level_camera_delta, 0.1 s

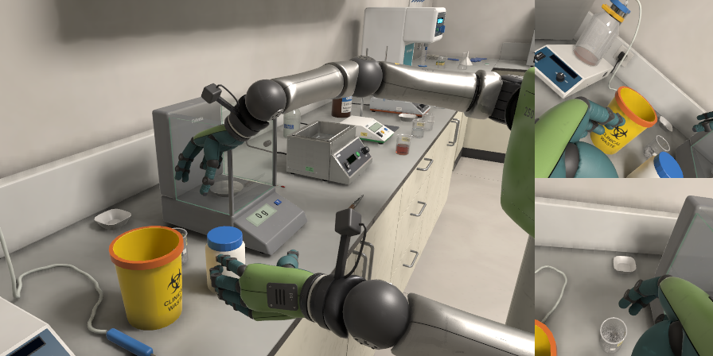R -147 331 786, -36 89 -28, -62 0 79, 73, tips 15 3 125, 24 90 125, 6 91 126, -10 40 66, -21 39 60. L -16 361 552, -18 27 95, 98 -1 19, 96, tips 15 11 123, 21 -100 126, 4 -105 125, -12 -105 122, -28 -103 103. Camera 1448, 0 38 92, 100 0 0

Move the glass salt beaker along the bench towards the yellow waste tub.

R535469485500500499501t500500500i500499500m500500500r500500499l500500500 L500500500t500500499i500496498m500500500r500501500l500500500
